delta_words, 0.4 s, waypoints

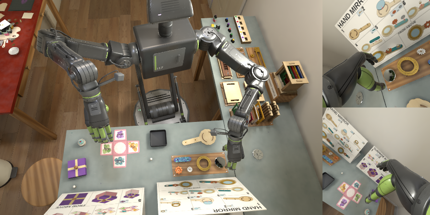R -194 718 272, 0 100 1, 22 1 -98, 96, tips 15 -12 123, 21 106 124, 4 106 125, -13 107 122, -28 104 102. L 336 1019 212, 1 100 1, -11 -1 99, 71, tips 15 -4 125, 24 -91 126, 6 -90 125, -10 -40 66, -21 -39 59. Base. Camera 1940, 1 90 43, 100 -1 0

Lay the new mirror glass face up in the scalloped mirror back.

R right 0 L left 2 down 96 near 2 cw 1 open 1t500500500i500500500m500500500r500500500l500500500
